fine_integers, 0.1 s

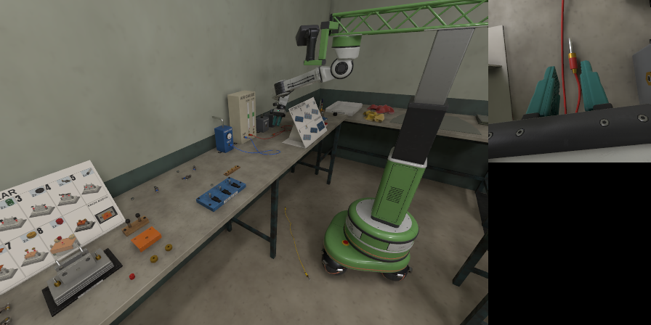R 800 -106 937, -2 59 -81, 100 0 -3, 30. Base. Camera -27 1352 1504, 55 -68 -48, -79 -61 -5
80042,-10555,93732,-18576,-18450,-5797,2975,0,0,0

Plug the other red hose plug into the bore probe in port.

79721,-10667,92413,-18064,-18862,-5942,2975,0,1,-1
